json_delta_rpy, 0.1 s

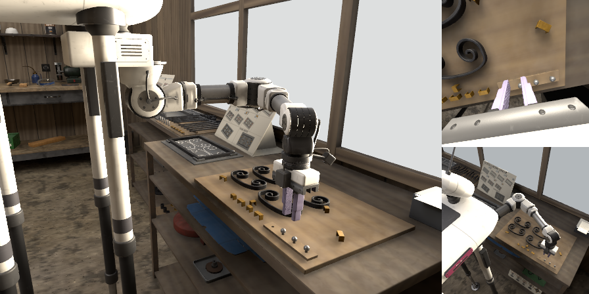R 466 -411 67, 0 0 -100, -2 -100 0, 24. Base. Camera -26 -930 434, 47 84 -28, 87 -49 1

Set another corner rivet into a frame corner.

{"arm": {"position": {"x": -6.4, "y": -18.4, "z": -0.2}, "rotation": {"roll": 0.0, "pitch": -0.1, "yaw": -0.3}}}
